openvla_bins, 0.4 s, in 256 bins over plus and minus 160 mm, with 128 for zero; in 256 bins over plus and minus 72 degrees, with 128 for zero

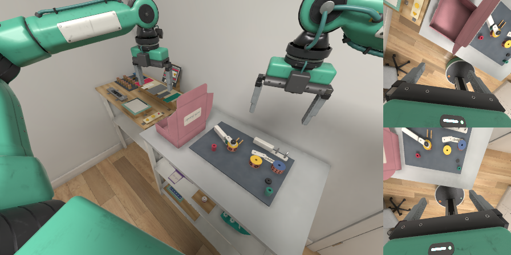R 214 -37 381, 0 74 67, 92 27 -30, 110. L -131 -157 556, 0 74 67, 92 27 -30, 110. Base. Camera 638, 0 -74 -67

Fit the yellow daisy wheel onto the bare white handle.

133 131 140 128 128 128 234 128 128 128 128 128 128 255 128 128 128
